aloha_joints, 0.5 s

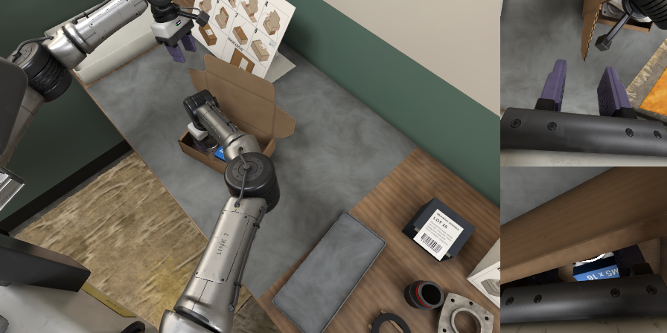R joints 80 -4 -107 56 91 -71 -11, 578 80 21, 0 0 -100, 95 -30 0, 65. L joints 87 24 -71 54 93 -98 -62, 679 187 255, -7 -27 -96, -100 6 5, 40. Torso joints 362. Base. Camera 193 -299 878, 38 23 -90, 48 -88 -2
[1.512, 0.415, -1.241, 0.944, 1.618, -1.708, -1.076, 0.43, 1.401, -0.074, -1.867, 0.982, 1.585, -1.242, -0.186, 0.69, 0.362, 0.000, 0.000, 0.000]

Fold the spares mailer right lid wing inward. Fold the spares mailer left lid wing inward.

[1.513, 0.413, -1.241, 0.941, 1.618, -1.708, -1.077, 0.43, 1.471, -0.040, -1.822, 1.062, 1.604, -1.305, -0.154, 0.79, 0.362, 0.000, 0.000, 0.000]
